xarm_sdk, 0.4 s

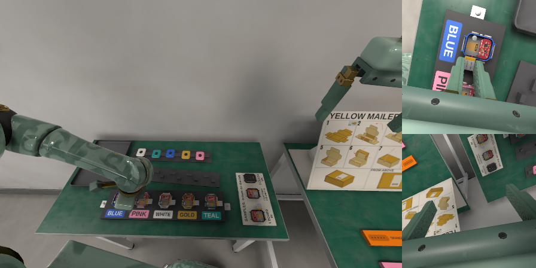R 410 -212 399, 0 0 -100, 0 100 0, 110. L 277 311 36, -10 41 -91, 97 23 0, 16. Base. Camera 146 18 585, 66 15 -74, 22 -98 0
right.set_servo_cartesian([410.2, -211.8, 399.3, 180.0, -0.1, -180.0])
right.set_gripper_position(850)
left.set_servo_cartesian([276.9, 311.3, 36.1, -179.7, -25.0, 102.9])
left.set_gripper_position(121)
base.move(0.0, 0.0, 0.0)

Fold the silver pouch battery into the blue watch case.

right.set_servo_cartesian([410.0, -211.9, 399.4, 180.0, -0.1, -180.0])
left.set_servo_cartesian([275.6, 316.6, 41.1, -179.5, -6.7, 102.8])
left.set_gripper_position(100)
base.move(0.0, 0.1, 0.0)
